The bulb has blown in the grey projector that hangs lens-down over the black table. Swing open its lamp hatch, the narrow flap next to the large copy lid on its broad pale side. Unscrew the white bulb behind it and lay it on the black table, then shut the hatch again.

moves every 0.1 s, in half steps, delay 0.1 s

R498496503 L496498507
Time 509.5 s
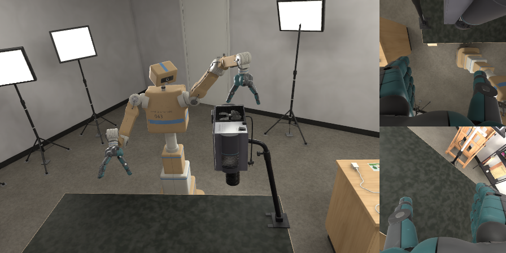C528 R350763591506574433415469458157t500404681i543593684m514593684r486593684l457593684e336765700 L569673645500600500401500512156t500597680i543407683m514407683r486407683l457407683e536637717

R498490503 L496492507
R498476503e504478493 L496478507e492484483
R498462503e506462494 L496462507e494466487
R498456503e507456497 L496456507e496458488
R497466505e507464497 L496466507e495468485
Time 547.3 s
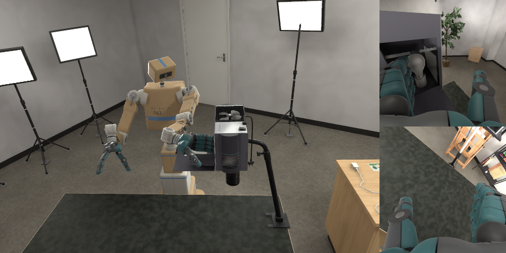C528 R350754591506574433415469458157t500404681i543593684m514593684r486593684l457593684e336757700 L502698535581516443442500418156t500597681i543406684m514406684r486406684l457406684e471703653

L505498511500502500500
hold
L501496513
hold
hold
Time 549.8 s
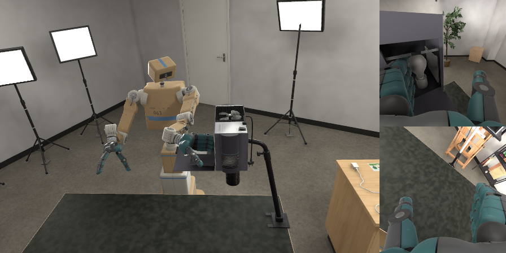C528 R350754591506574433415469458157t500404681i543593684m514593684r486593684l457593684e336757700 L504698535581516443442500418156t500597681i543406684m514406684r486406684l457406684e472704653

L501496510
hold
hold
L505498515500502500500
hold
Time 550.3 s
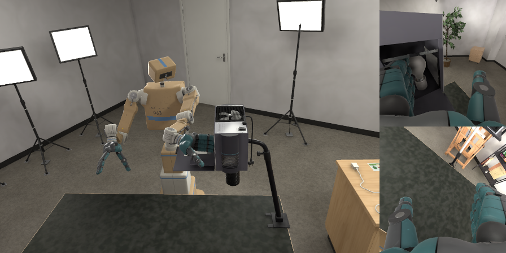C528 R350754591506574433415469458157t500404681i543593684m514593684r486593684l457593684e336757700 L504698534581516443442500418156t500597681i543406684m514406684r486406684l457406684e472702653

hold
hold
L504496512
L505496511499502502500
hold
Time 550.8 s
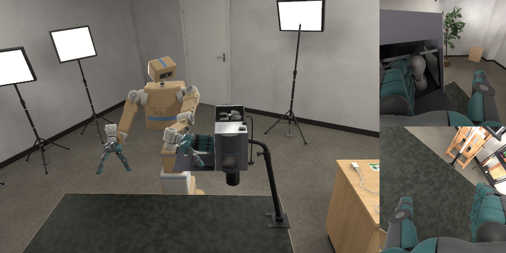C528 R350754591506574433415469458157t500404681i543593684m514593684r486593684l457593684e336757700 L505698534580516443442500419156t500596681i543406684m514406684r486406684l457406684e472703653

hold
hold
L505496511
hold
L502496511498502499500
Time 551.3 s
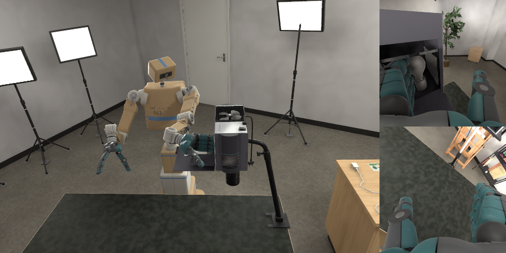C528 R350754591506574433415469458157t500404681i543593684m514593684r486593684l457593684e336757700 L505698534580517442441500419156t500596681i543406684m514406684r486406684l457406684e472703653

L496496507500504500500
L491498503500506500500
L487496501500508500500
L488500499500510500500
L489496498500510500500
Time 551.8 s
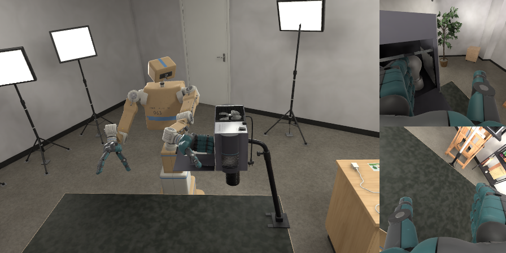C528 R350754591506574433415469458157t500404681i543593684m514593684r486593684l457593684e336757700 L502698532577516439438500421156t500596681i543406684m514406684r486406684l457406684e472703653

L494498498500510500500
L497494498500510500500
L499498502500508500500
L504496505
hold
